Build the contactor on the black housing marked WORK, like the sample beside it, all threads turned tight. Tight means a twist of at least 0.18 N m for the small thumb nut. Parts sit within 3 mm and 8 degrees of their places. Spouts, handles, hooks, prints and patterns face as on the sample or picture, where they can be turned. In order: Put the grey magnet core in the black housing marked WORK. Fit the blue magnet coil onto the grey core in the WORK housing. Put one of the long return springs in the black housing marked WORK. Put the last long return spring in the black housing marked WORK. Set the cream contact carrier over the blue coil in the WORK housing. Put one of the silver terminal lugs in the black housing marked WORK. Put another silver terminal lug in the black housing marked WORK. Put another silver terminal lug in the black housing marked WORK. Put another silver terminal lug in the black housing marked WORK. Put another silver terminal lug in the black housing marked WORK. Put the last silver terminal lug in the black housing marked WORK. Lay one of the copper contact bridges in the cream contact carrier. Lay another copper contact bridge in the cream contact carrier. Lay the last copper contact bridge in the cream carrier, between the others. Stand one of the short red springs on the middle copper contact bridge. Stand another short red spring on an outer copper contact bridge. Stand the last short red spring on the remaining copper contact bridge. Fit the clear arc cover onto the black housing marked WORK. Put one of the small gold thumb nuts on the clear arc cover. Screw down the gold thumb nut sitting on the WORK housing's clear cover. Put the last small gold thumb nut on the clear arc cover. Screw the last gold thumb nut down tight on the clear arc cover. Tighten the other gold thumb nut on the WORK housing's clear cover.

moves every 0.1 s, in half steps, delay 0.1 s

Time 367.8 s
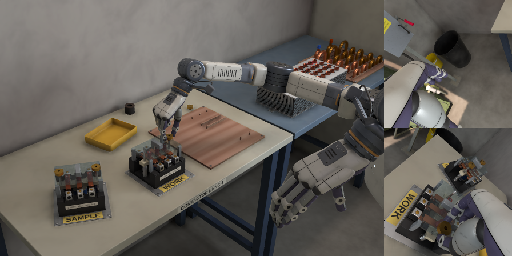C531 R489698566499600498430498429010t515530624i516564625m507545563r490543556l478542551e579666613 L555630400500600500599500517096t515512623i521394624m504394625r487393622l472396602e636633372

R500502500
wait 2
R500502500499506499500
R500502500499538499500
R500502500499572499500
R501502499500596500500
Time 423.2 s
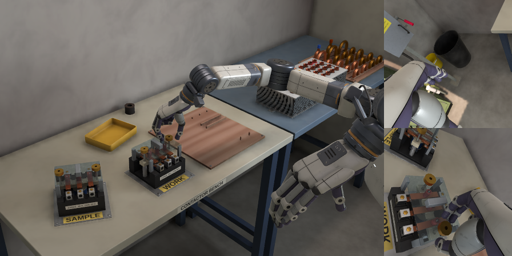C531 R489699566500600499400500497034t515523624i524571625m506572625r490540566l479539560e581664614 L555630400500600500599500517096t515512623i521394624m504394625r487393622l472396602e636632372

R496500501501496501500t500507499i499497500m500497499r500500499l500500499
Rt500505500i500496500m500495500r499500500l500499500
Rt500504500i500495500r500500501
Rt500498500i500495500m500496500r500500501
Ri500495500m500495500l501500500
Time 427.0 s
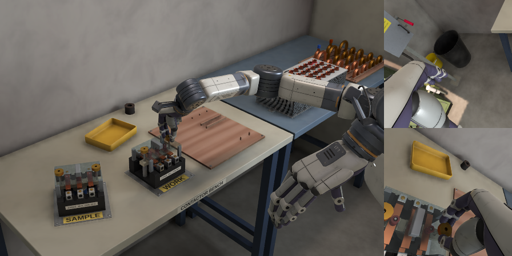C531 R488699566499600500451500587016t513530624i524559625m507563626r490543556l478542551e567662594 L555630400500600500599500517096t515512623i521394624m504394625r487393622l472396602e637632372

R504498499500534500500t508520494i498491497m498485494
R504498499499526499500
R504500499500518497500
R504500499499516499500
R504498499500514500500
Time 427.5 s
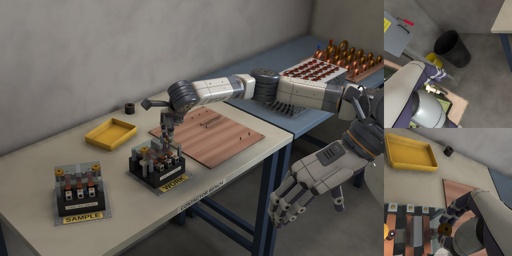C531 R488699566499600500474500597016t513530624i524559625m506564626r490543556l478542551e564662587 L555630400500600500599500517096t515512623i521394624m504394625r487393622l472396602e637632372

R504498499500514500500
R503500497500510500500
Rt509519494m500485493
hold
R504498499499502499500
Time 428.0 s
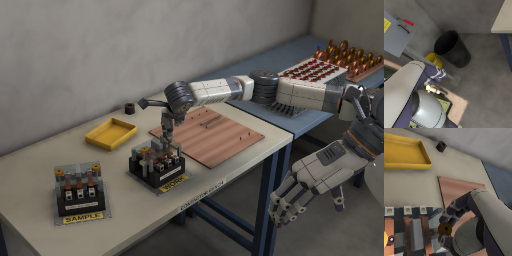C531 R488699566499600500483500599015t513531624i525559625m505563626r490543556l478542551e563662584 L555630400500600500599500517096t515512623i521394624m504394625r487393622l472396602e637632372

hold
hold
R503498497499510499500
R503498497500518500500t510519493i497490496
R503500497500516500500
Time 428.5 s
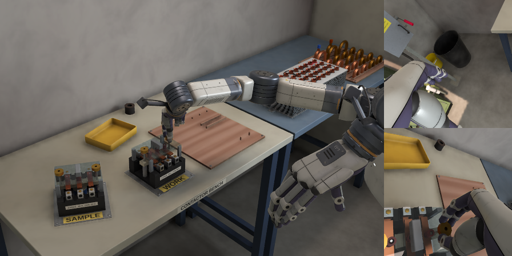C531 R489699566499600500488500599016t513531624i525559625m506563626r490543556l478542551e563662584 L555630400500600500599500517096t515512623i521394624m504394625r487393622l472396602e637632372

hold
R503498497499502499500
hold
hold
hold
R501498499500500500500
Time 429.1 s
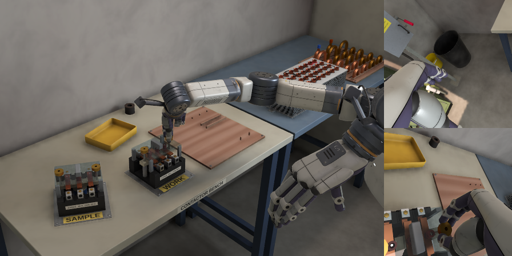C531 R488699566499600500492500600016t514530623i525559625m506563626r490543556l478542551e562662581 L555630400500600500599500517096t515512623i521394624m504394625r487393622l472396602e637632372

hold
hold
hold
R501498499500500500500t510520493i497491497m499484492
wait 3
Rt507514496i498493498m500489495
Rt502504499i499498499m500497499
Rt500499500i500501500m500501500
Rt500497500i500504500m500503500
Rt500495500i500507500m500505500r500500501
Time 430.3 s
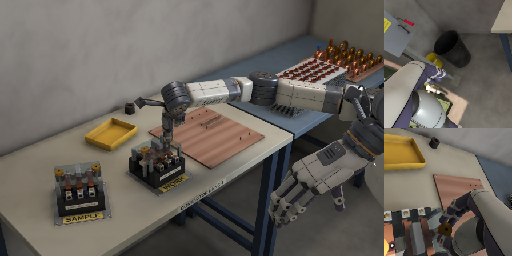C531 R488699566499600501492499600017t514529624i524560625m505564626r490543556l478542551e562662581 L555630400500600500599500517096t515512623i521394624m504394625r487393622l472396602e637632372

Rt501493500i500510500m500507499r500499502l500499501
R500500500t501496501i499509500m501505500r500498506l501498505
Ri499504500m501502499r500499504l500498504
R500498500r500499506l501498506
R501480499499500499500t500501500i500499500m500499500r500499505e503482500
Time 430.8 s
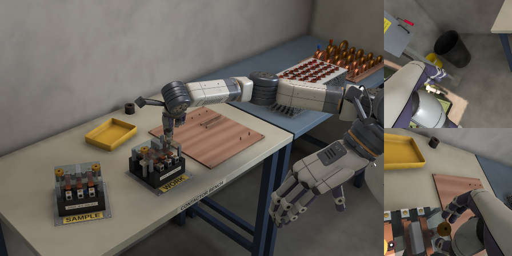C531 R489699566499600501492499600034t515522624i524571625m506571626r490541559l478540554e562662581 L555630400500600500599500517096t515512623i521394624m504394625r487393622l472396602e637632372

R510458499l501499504e503456506
R535436497r500500502e516422529
R568428496r500500501l500500501e534396553
R595432498e547390563
R606436498e555394561
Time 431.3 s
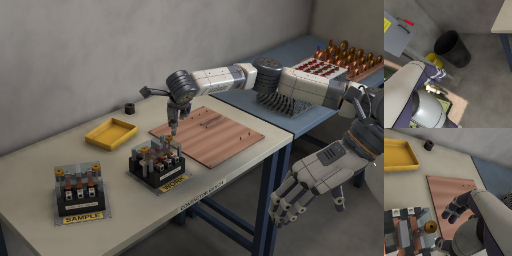C531 R494689565499600500492500600032t515523625i524571625m506570625r490540565l479539559e565649586 L555630400500600500599500517096t515512623i521394624m504394625r487393622l472396602e637632372

R608446497e558408552
R601458495e554424542
R581474495e542448532
R555488497e526472522
R527498499e512490510
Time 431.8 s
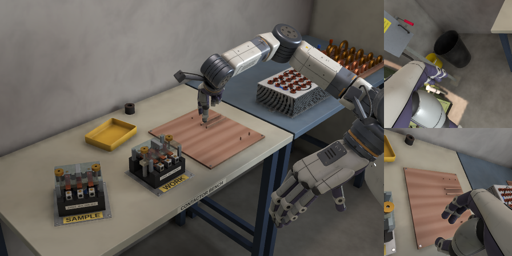C531 R518677564499600500492500600032t515523624i524571625m506570625r490540566l479539559e578629598 L555630400500600500599500517096t515512623i521394624m504394625r487393622l472396602e637632372

hold
hold
hold
hold
hold
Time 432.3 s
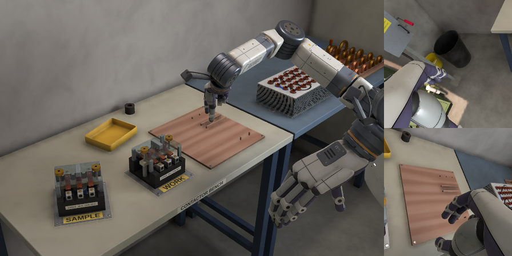C531 R521677564500600500492500600032t515523624i524571625m506570625r490540566l479539559e579628599 L555630400500600500599500517096t515512623i521394624m504394625r487393622l472396602e637632372

hold
hold
hold
hold
hold
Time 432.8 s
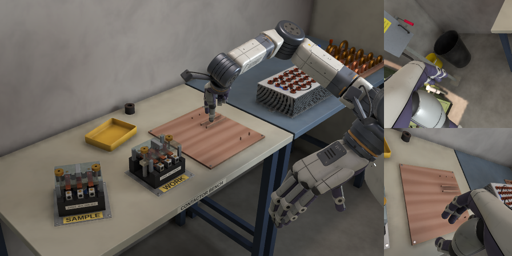C531 R521677564500600500492500600032t515523624i524571625m506570625r490540566l479539559e579628599 L555630400500600500599500517096t515512623i521394624m504394625r487393622l472396602e637632372

hold
hold
hold
hold
hold
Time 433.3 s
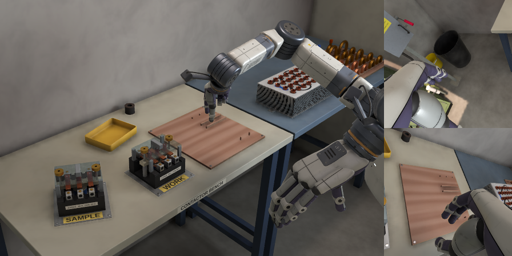C531 R521677564500600500492500600032t515523624i524571625m506570625r490540566l479539559e579628599 L555630400500600500599500517096t515512623i521394624m504394625r487393622l472396602e637632372

done
